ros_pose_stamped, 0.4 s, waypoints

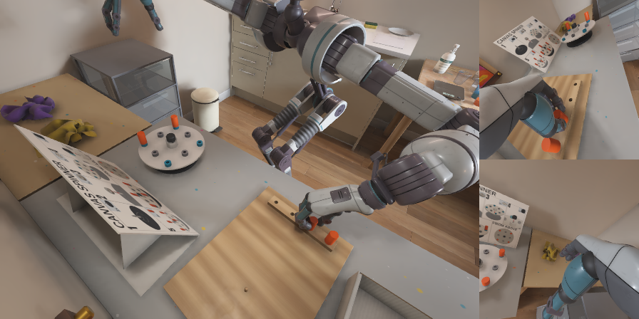R 747 -105 1160, 0 0 -100, 100 0 0, 119, tips 21 -14 152, 30 130 154, 6 130 155. L 509 636 860, 0 -1 -100, -87 50 0, 15, tips 21 -40 153, 34 -76 155, 9 -76 154. Camera 861 782 1405, -37 -58 -72, -87 48 6
right_pose: {position: {x: 0.7473, y: -0.1049, z: 1.1598}, orientation: {x: -0.707, y: -0.707, z: 0.000, w: 0.000}}
right_gripper: {position: 0.1190}
right_thumb: {thumb_x: 0.0213, thumb_y: -0.0136, thumb_z: 0.1519}
right_index: {index_x: 0.0299, index_y: 0.1296, index_z: 0.1536}
right_middle: {middle_x: 0.0057, middle_y: 0.1303, middle_z: 0.1545}
left_pose: {position: {x: 0.5087, y: 0.6362, z: 0.8597}, orientation: {x: 0.500, y: -0.866, z: 0.001, w: 0.003}}
left_gripper: {position: 0.0154}
left_thumb: {thumb_x: 0.0213, thumb_y: -0.0404, thumb_z: 0.1531}
left_index: {index_x: 0.0337, index_y: -0.0761, index_z: 0.1546}
left_middle: {middle_x: 0.0088, middle_y: -0.0764, middle_z: 0.1541}

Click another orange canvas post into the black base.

right_pose: {position: {x: 0.7473, y: -0.1048, z: 1.1597}, orientation: {x: -0.707, y: -0.707, z: 0.000, w: 0.000}}
right_index: {index_x: 0.0300, index_y: 0.1295, index_z: 0.1536}
right_middle: {middle_x: 0.0057, middle_y: 0.1302, middle_z: 0.1545}
left_pose: {position: {x: 0.5111, y: 0.6336, z: 0.8992}, orientation: {x: 0.500, y: -0.866, z: 0.001, w: 0.003}}
left_gripper: {position: 0.0004}
left_thumb: {thumb_x: 0.0267, thumb_y: -0.0822, thumb_z: 0.1330}
left_index: {index_x: 0.0299, index_y: -0.0531, index_z: 0.1450}
left_middle: {middle_x: 0.0078, middle_y: -0.0552, middle_z: 0.1436}
